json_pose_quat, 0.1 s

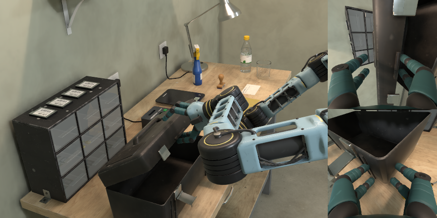R 535 -135 61, 61 61 -50, 65 -75 -11, 52, tips 18 -34 131, 19 34 131, -19 26 130, -19 -26 130. L 578 51 271, 85 0 -53, -53 0 -85, 66, tips 18 44 131, 19 -39 131, -19 -38 131, -19 46 130. Camera 99 972 863, 43 -78 -45, -89 -46 -7
{"right": {"position": [0.535, -0.135, 0.061], "rotation": [0.222, -0.820, -0.278, -0.448], "gripper": 0.052, "thumb": [0.018, -0.034, 0.131], "index": [0.019, 0.034, 0.131], "middle": [-0.019, 0.026, 0.130], "ring": [-0.019, -0.026, 0.130]}, "left": {"position": [0.578, 0.051, 0.271], "rotation": [0.343, -0.618, 0.619, -0.342], "gripper": 0.066, "thumb": [0.018, 0.044, 0.131], "index": [0.019, -0.039, 0.131], "middle": [-0.019, -0.038, 0.131], "ring": [-0.019, 0.046, 0.130]}}

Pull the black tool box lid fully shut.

{"right": {"position": [0.535, -0.133, 0.061], "rotation": [0.222, -0.820, -0.278, -0.447], "gripper": 0.037, "thumb": [0.018, -0.030, 0.130], "index": [0.018, 0.025, 0.130]}, "left": {"position": [0.567, 0.052, 0.235], "rotation": [0.330, -0.625, 0.626, -0.330], "gripper": 0.077, "thumb": [0.018, 0.050, 0.130], "index": [0.019, -0.044, 0.131], "middle": [-0.019, -0.044, 0.131], "ring": [-0.019, 0.044, 0.131]}}
